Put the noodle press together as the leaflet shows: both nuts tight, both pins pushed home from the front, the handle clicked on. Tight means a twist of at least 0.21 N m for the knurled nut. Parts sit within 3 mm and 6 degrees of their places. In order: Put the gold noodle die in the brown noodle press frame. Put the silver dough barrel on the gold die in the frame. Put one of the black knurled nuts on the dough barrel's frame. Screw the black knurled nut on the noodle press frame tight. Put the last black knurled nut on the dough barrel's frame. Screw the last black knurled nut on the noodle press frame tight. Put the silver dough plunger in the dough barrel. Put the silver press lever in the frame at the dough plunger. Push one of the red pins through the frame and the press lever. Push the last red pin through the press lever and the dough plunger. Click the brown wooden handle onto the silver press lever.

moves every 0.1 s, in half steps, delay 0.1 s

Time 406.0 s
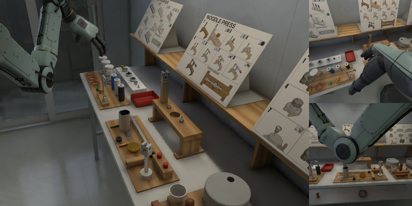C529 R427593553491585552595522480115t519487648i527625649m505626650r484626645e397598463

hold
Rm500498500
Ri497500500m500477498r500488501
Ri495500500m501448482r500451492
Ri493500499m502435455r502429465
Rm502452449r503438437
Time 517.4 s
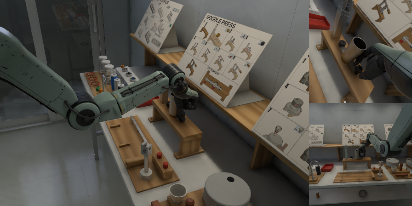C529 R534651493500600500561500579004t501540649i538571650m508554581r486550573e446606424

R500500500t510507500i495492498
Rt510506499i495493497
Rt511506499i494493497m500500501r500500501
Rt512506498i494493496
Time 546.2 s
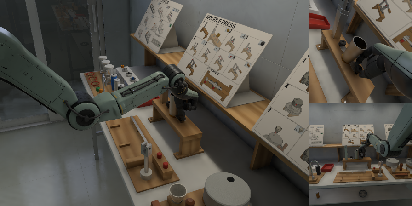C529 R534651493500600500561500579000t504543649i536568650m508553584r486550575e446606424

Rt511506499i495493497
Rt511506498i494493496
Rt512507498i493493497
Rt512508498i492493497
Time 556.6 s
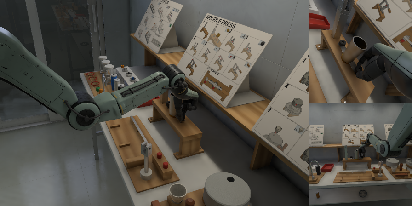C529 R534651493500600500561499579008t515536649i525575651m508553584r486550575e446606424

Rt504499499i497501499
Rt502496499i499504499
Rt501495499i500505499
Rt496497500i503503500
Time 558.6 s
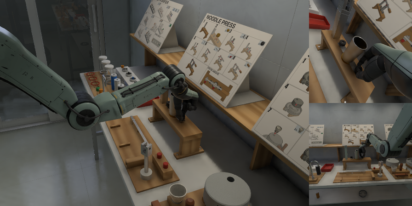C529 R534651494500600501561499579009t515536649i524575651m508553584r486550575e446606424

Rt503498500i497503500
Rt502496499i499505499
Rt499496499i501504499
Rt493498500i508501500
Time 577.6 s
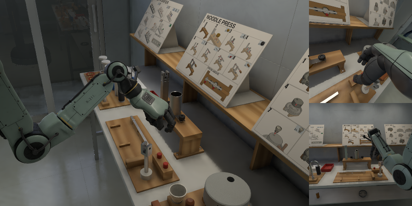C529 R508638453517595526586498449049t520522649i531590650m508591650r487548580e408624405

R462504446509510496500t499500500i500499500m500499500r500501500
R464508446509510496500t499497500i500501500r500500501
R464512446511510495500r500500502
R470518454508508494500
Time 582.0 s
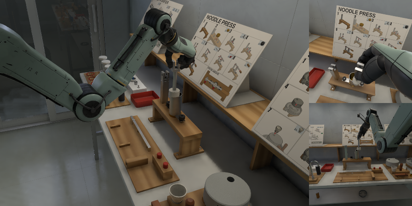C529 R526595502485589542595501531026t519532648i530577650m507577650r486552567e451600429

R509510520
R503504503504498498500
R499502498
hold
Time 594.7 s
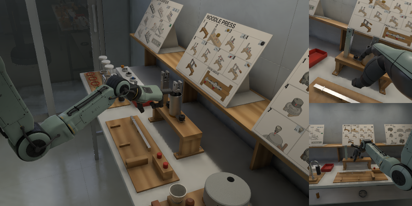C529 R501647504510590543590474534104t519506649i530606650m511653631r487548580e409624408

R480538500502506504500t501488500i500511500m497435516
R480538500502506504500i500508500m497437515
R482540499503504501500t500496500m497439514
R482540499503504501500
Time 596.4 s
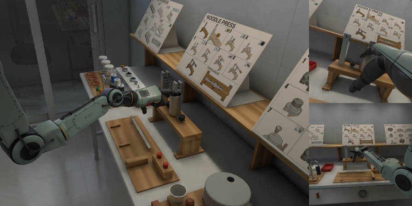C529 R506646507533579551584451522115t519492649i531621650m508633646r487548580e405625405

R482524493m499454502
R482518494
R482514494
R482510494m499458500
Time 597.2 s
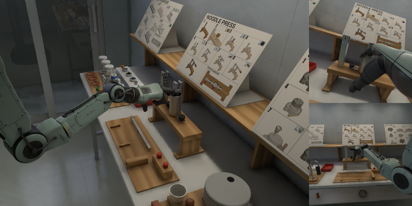C529 R507643508530581550586454522111t520492649i531621650m506623649r487548580e406625406

R468484492
R463478490
R457474490m503463497
R450474489
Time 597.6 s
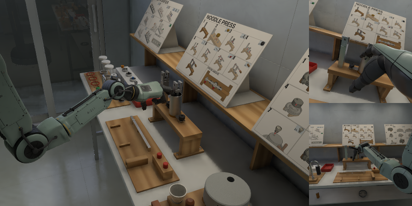C529 R506641507528582550588457521112t520492649i531621650m504625650r487548580e406625406

R442470485m504459496
R444470485
Rm507454497
R454480489
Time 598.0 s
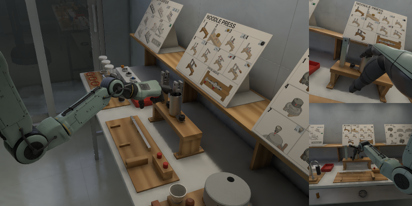C529 R504640507525583550589460522115t520492649i531621650m502635649r487548580e405625405

hold
R457482490m508450498
R464488491
R473496492
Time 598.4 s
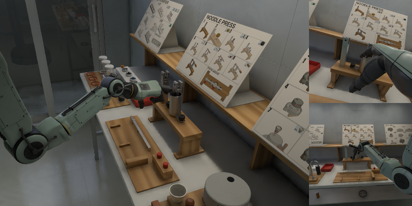C529 R504640507524583550589461522115t519492649i531621650m504635648r487548580e405625406

R478502494m507450498
R484510498m506451498
R487516501
R490520502
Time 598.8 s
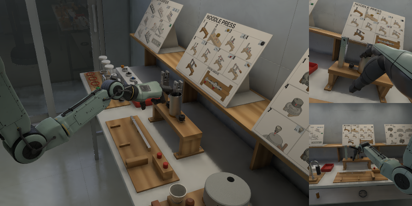C529 R506641506529581551588457520114t519492649i531621650m509629649r487548580e405625406

R493524505
R495526504
R493520503
R488510503i498504499
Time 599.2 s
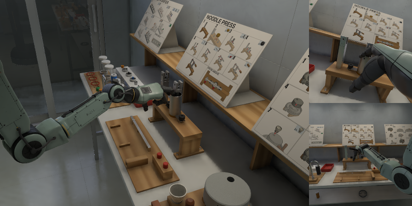C529 R508643507532580551586453519108t519492649i533617651m511621649r487548580e406625407

R484506503i497506498
R484502503m500466497
R484502503i497508497
Ri497510497
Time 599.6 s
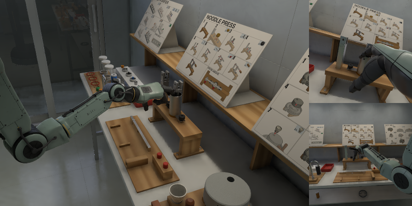C529 R508642507532580551586453519106t520492649i532615651m510619650r487548580e406625407

R484504503i497511497m500468497
Ri497512497
Ri497512497m501468497
R488500503i497513496
R493496503m502469497
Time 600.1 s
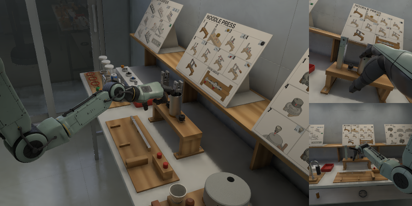C529 R508642507532580551586454520107t520492649i531617651m508619650r487548580e406624407

R495492504i497513496
R498488505i496515496
R495482504i496516495m503472497
R493478503i496517494m503475497
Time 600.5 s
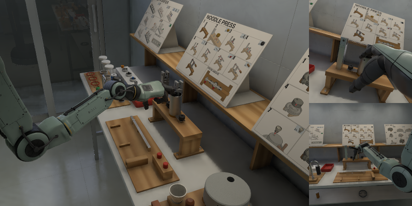C529 R508641508531581550587454520105t520492649i532617651m507615650r487548580e407624408

R493474503i495517494m504476497
R490470502i495518493m505478497
R487466501i495519492m506480497
R485462500i495521491m506481497
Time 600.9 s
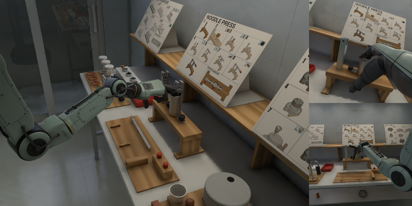C529 R508640508529582549588457521105t520492649i532617652m505614651r487548580e408624408

R484458498i495522490m507482497
R482456499i495521490m507483497
Ri501502498m507485496
R481462501i501498500m507486496
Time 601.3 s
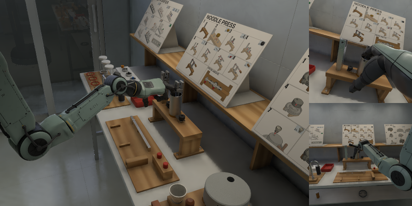C529 R508638507528583549589458520113t520492649i528633646m506614652r487548580e408624408

R481464501i501496500m508487495
Ri502496501m508488495
Ri502493502m508489495
R486462504m507489495
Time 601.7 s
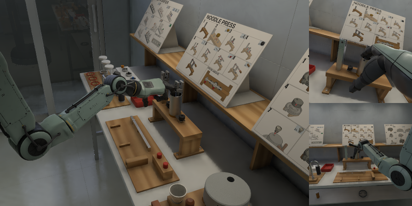C529 R508638507527583549589459519110t520492649i529627648m508616652r487548580e408624409

R491462504i501495502m507489495
R492462506i501496501m507490495
R492460506m507492495
R492458506m507493494
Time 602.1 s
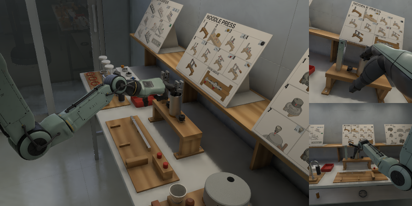C529 R508637507528583549589459519107t520492649i531621650m508615651r487548580e408624409

R490458506i500501500m508494494
Rm503505500
R503502501m498510503
R506504500m496510503
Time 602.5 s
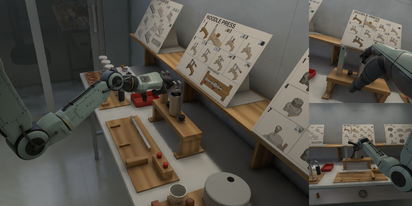C529 R507631508531580551586454520105t519492649i532621650m515611647r487548580e408624409

Rm496507502
Rm497504501
R495498498t500501500m496497501
R482500494t500504500i500496500m497495500
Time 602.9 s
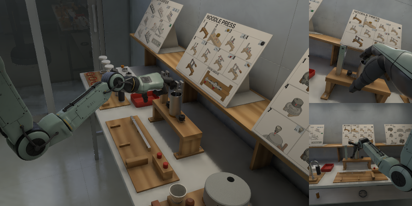C529 R507632508532580551586453520110t519492649i531621650m510620650r487548580e408624409

R466500491t500508500i500492500
R456500488t500504500i500491500m500495500
R457498490t500503499i500497499m500496500
R475498493t500503499i500497499
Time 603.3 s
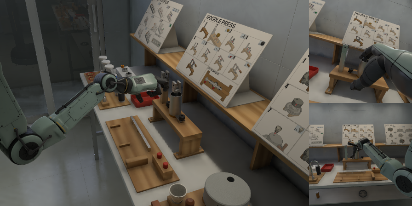C529 R500632506532580551586453520095t520498649i531612650m508613650r487548580e404625405

Rt500507501i500498500m500497500r500500499
R501502502500500500500t500501500i500499500m500499500r500500501
Rt500501500r500500501
Rt500499499r500500501
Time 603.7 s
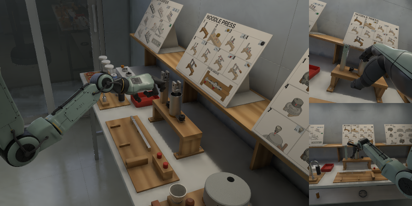C529 R498632505532580551586453520089t520502649i531611650m508610650r487548580e402625403

R499498498
hold
hold
R502500499
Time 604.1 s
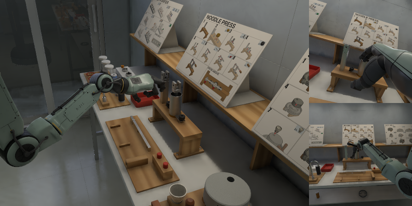C529 R498632505532580551586453520090t520502648i531611650m508610650r487548580e402625403

hold
hold
R509474501500498504500t500504500i500498500m500498500
R522450500498498510500t500507500i500494500m500495500
R529436501497496512500t500510500i500491500m500492500
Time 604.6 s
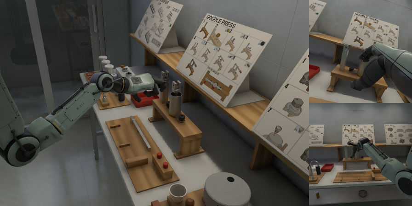C529 R498630505531581551587454520089t520502648i531611650m508610650r487548580e403625404

R534432503497496514500t500511500i500489500m500490500
R545436503496494517500t500512500i500489500m500489500
R553446502494494522500t500510500i500489500m500489500
R559462501493494525500t500502500i500498500m500499500r500500499
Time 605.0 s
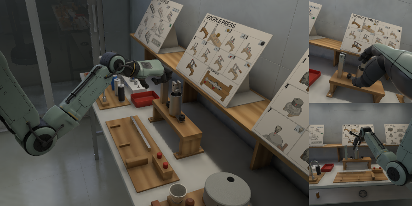C529 R506616505520584550590465524065t520515648i531599650m508599650r487548580e415622414

R559474501493492525500t500511499i499494500m500495499r500500497
R559482501495492524500t499499500i500498500m500498500r500500499
R559484501495494524500i500499500m500499500
R559488501495494524500t500508499i500494499m500494499r500500499
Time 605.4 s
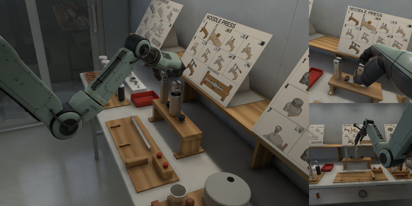C529 R518610506500589546594483531049t520524648i530591650m508593649r487548578e433613423

R555498503496494521500t500500501i500499500m500499500r500500501
R534516503497496512500t500504500i500498500m500498500
R513528505498498505500t500495501i500502501m500501501
R502522504
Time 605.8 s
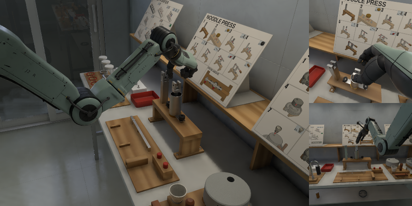C529 R528610506484589543593499536047t519524649i531589650m508591649r487548579e447604427

Ri500501500
Rt500499500
hold
hold
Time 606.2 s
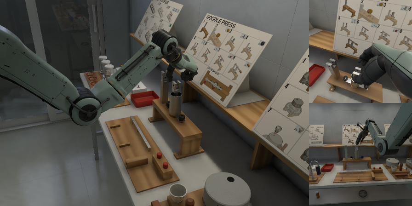C529 R528613507484589542593500536050t519522649i531590650m508591650r487548580e447604427

hold
R499512503
R497526503
R498532505
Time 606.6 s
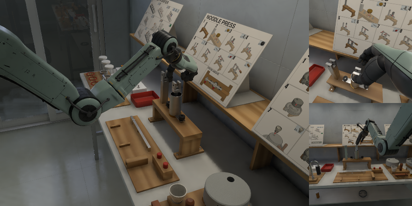C529 R528614507484589542593500536050t519522649i531591650m508591650r487548580e446604427

R500532504500502500500t500502500i500499500m500498500
R500530504t500505500i500495500m500495500
R497526503t500505500
R498514501t500505500i500495500m500495500
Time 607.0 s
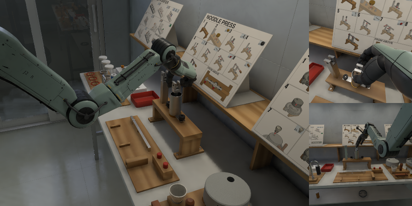C529 R528621508484589543594500535047t520523649i531589650m508589650r487548580e444606426

R498504501t500504500i500496500m500495500
R500500500t500504500i500496500m500495500
R500500500t500504500i500496500m500495500
Rt500504500i500496500m500495500
